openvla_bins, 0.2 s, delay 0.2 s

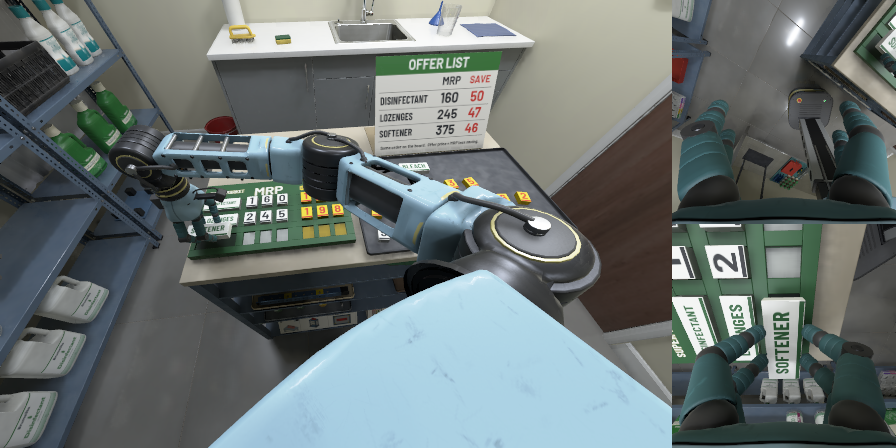R -315 13 546, 0 58 81, 12 81 -58, 35, tips 19 -26 130, 19 25 131, -19 25 131, -19 -26 131. L -478 87 246, 0 58 81, 77 -52 37, 112, tips 19 66 131, 19 -66 131, -19 -66 131, -19 66 131. Base. Head -40 54. Camera 528, 0 -58 -81

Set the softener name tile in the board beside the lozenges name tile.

127 133 135 128 128 128 76 128 122 129 128 138 130 128 138 130 128 118 130 128 128 128 128 128 128 255 128 128 128 128 128 128 128 128 128 128 128 128 128 128 128 128 128
